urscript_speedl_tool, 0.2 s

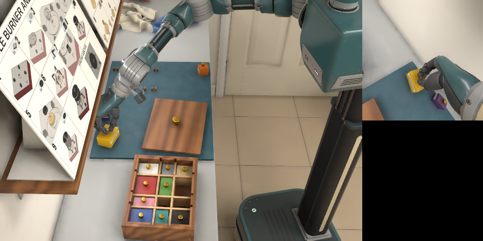R -237 973 962, -3 100 -2, -92 -3 -40, 4, tips 15 39 124, 24 55 125, 6 60 125, -9 40 61, -20 38 57. Base. Camera 1043, 0 70 72, 100 0 0

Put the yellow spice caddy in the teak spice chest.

speedl(in_tool([0.078, -0.032, -0.123, 0.00, 0.01, -0.07]), a=5)
rq_move(255)
set_thumb([0.000, 0.000, 0.000])
set_index([0.000, 0.000, 0.000])
set_middle([0.000, 0.000, 0.000])
set_ring([0.000, 0.000, 0.000])
set_little([0.000, 0.000, 0.000])
set_base([0.000, 0.000, 0.00])
